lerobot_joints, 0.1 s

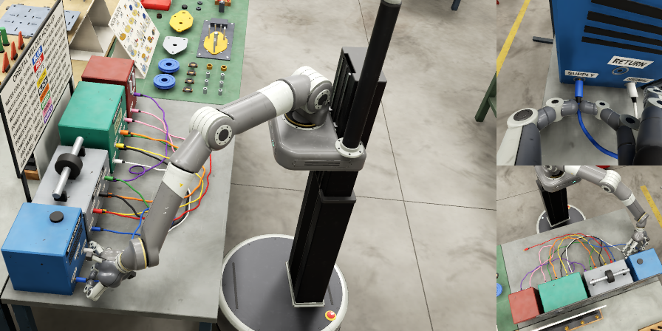R joints -35 82 12 61 110 -50 31, 731 376 35, 63 -21 -75, -15 -98 15, 1, tips 0 -14 158, 30 115 165, 0 10 161, -30 119 162. Torso joints 921. Base. Camera 466 1417 1490, -13 -73 -67, -99 9 9
{"j1.pos": -34.5, "j2.pos": 81.6, "j3.pos": 11.8, "j4.pos": 61.2, "j5.pos": 109.8, "j6.pos": -50.3, "j7.pos": 31.1, "grip.pos": 0, "thumb_x.pos": 0.0, "thumb_y.pos": -14.0, "thumb_z.pos": 158.5, "index_x.pos": 30.3, "index_y.pos": 115.3, "index_z.pos": 164.9, "middle_x.pos": 0.0, "middle_y.pos": 9.9, "middle_z.pos": 160.9, "ring_x.pos": -30.3, "ring_y.pos": 118.9, "ring_z.pos": 162.1, "t1.pos": 921.0, "forward.pos": 0.0, "left.pos": 0.0, "turn_left.pos": 0.0}

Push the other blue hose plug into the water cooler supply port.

{"j1.pos": -33.9, "j2.pos": 82.3, "j3.pos": 11.9, "j4.pos": 59.4, "j5.pos": 109.8, "j6.pos": -50.2, "j7.pos": 29.9, "grip.pos": 0, "thumb_x.pos": 0.0, "thumb_y.pos": 3.6, "thumb_z.pos": 146.4, "index_x.pos": 30.3, "index_y.pos": 107.6, "index_z.pos": 170.2, "middle_x.pos": 0.0, "middle_y.pos": -18.1, "middle_z.pos": 140.0, "ring_x.pos": -30.3, "ring_y.pos": 110.3, "ring_z.pos": 168.8, "t1.pos": 921.1, "forward.pos": 0.0, "left.pos": 0.0, "turn_left.pos": 0.0}
